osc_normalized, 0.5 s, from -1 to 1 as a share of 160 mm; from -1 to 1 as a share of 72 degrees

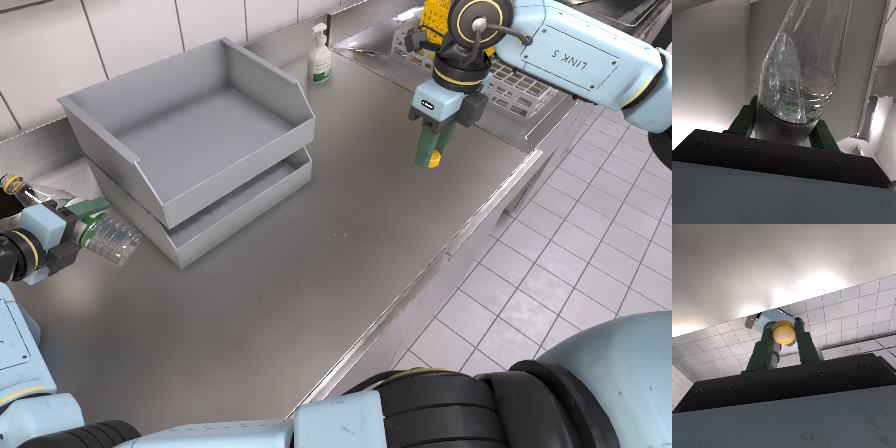R 439 128 302, 0 0 -100, 67 -74 0, 30. L 439 653 139, 82 -35 -45, 27 -47 84, 61. Camera -41 342 698, 65 -12 -75, -7 -99 10

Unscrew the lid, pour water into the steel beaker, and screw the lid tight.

[0.001, -0.001, 0.000, 0.000, 0.000, 0.000, 0.60, 0.001, 0.000, -0.004, 0.000, 0.000, 0.000, -0.03]
